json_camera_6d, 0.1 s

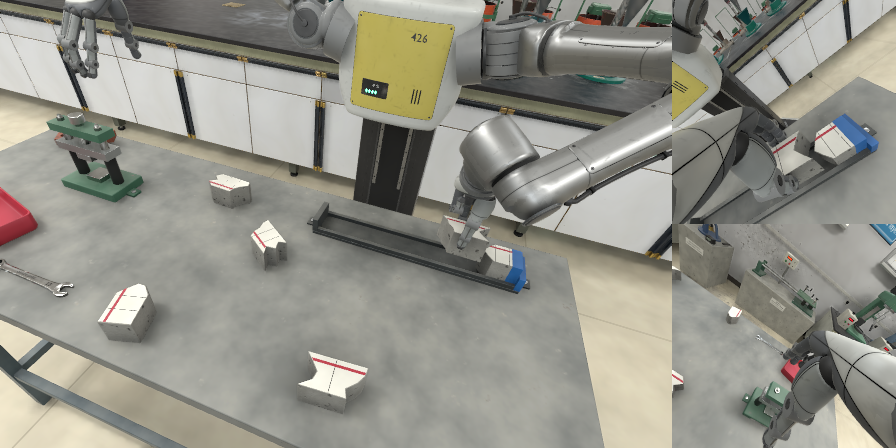R -426 -314 683, -7 75 65, -35 60 -72, 104, tips 9 -10 133, 25 112 135, 7 113 135, -11 113 131. L 246 18 677, -10 81 57, -33 51 -79, 43, tips 14 -21 134, 26 -80 135, 8 -81 135, -11 -47 60. Base. Camera 520, 7 -76 -65
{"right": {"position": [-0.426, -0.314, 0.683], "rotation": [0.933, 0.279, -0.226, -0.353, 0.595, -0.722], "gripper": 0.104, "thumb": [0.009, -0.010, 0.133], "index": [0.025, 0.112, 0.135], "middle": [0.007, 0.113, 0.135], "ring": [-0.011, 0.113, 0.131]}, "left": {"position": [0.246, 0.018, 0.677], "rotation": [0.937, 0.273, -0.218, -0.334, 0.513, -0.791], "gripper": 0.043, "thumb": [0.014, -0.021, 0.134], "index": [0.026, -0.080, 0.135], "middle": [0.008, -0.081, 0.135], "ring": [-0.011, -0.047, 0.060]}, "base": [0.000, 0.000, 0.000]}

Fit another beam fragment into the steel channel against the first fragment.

{"right": {"position": [-0.426, -0.315, 0.683], "rotation": [0.934, 0.278, -0.227, -0.353, 0.595, -0.722], "gripper": 0.104, "thumb": [0.009, -0.010, 0.133], "index": [0.025, 0.112, 0.135], "middle": [0.007, 0.113, 0.135], "ring": [-0.011, 0.113, 0.131]}, "left": {"position": [0.246, 0.022, 0.681], "rotation": [0.940, 0.267, -0.213, -0.326, 0.515, -0.793], "gripper": 0.029, "thumb": [0.018, -0.065, 0.118], "index": [0.023, -0.057, 0.129], "middle": [0.006, -0.057, 0.127], "ring": [-0.011, -0.046, 0.061]}, "base": [0.000, 0.000, 0.000]}
